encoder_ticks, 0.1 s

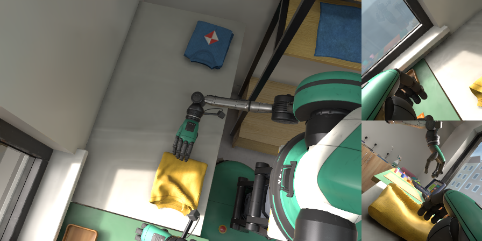R joints 1 14 -3 75 92 -84 -102, 358 -93 44, 4 64 -76, 6 76 65, 45, tips 15 17 124, 21 77 125, 4 77 125, -12 78 122, -28 79 109. L joints -13 31 -8 131 13 -67 23, 401 212 161, 13 -2 -99, -99 8 -14, 28, tips 15 -25 124, 21 -68 126, 4 -68 125, -12 -69 122, -27 -70 110. Torso joints 447. Base. Camera 319 168 1199, 8 -32 -94, -97 -24 0
2064,2202,2014,2907,3099,1095,890,45,15,17,124,21,77,125,4,77,125,-12,78,122,-28,79,109,1898,2405,1956,3533,2195,1290,2314,28,15,-25,124,21,-68,126,4,-68,125,-12,-69,122,-27,-70,110,447,0,0,2048

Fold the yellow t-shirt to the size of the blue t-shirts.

2066,2203,2010,2902,3100,1099,887,45,15,17,124,21,77,125,4,77,125,-12,78,122,-28,79,109,1905,2384,1951,3529,2156,1273,2341,28,15,-26,125,21,-68,126,4,-69,126,-12,-69,122,-27,-71,110,447,0,0,2048
